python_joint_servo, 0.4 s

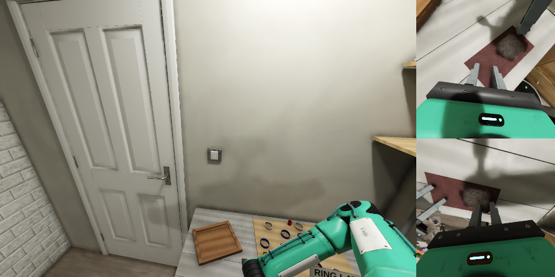R joints 58 62 -111 121 54 -56 82, 320 -275 810, -8 10 -99, -20 -98 -8, 20. L joints 58 11 -118 92 23 -22 38, 381 -155 776, 7 -69 -72, -99 -10 0, 30. Torso joints 771. Base. Camera 137 -40 1603, 85 -38 -35, -41 -91 0
right.servo_j([1.007, 1.079, -1.933, 2.115, 0.935, -0.971, 1.436])
right.gripper.move(0.020)
left.servo_j([1.011, 0.187, -2.065, 1.606, 0.406, -0.382, 0.667])
left.gripper.move(0.030)
torso.move(0.771)
base.move(0.000, 0.000, 0.000)

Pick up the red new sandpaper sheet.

right.servo_j([0.892, 1.101, -1.946, 2.225, 0.393, -1.010, 1.665])
right.gripper.move(0.000)
left.servo_j([1.008, 0.177, -2.078, 1.584, 0.415, -0.386, 0.666])
